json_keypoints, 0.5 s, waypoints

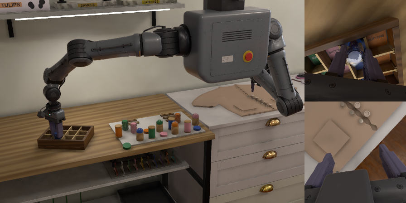R 307 -470 149, 36 -31 -88, -64 -77 0, 94. L 399 661 67, 0 0 -100, 86 51 0, 35. Camera -1267 833 812, 87 -35 -35, -38 -92 -2
{"right": {"points": [262.9, -433.3, 254.5, 343.2, -426.6, 148.9, 270.1, -514.0, 149.3]}, "left": {"points": [399.2, 661.4, 186.5, 422.7, 674.8, 66.5, 375.7, 647.0, 66.6]}}

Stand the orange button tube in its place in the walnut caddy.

{"right": {"points": [263.2, -433.3, 254.4, 343.6, -427.0, 148.8, 269.9, -514.0, 149.1]}, "left": {"points": [398.8, 661.2, 186.3, 428.8, 678.6, 66.3, 368.9, 643.2, 66.4]}}
